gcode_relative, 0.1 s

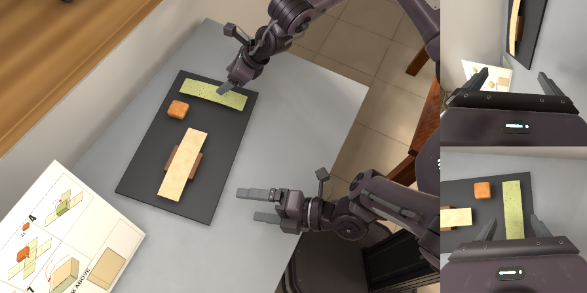R 558 -360 105, 48 -15 -87, -30 -95 -1, 74. L 492 5 114, 88 -23 -42, -41 10 -91, 110. Base. Camera 574 264 835, -1 -49 -87, -100 -4 3

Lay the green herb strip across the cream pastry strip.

T1 G91 G1 X7.5 Y-2.9 Z-11.5 A-0.2 B0.1 C0.0 S74.0
T2 G91 G1 X0.3 Y0.0 Z-0.2
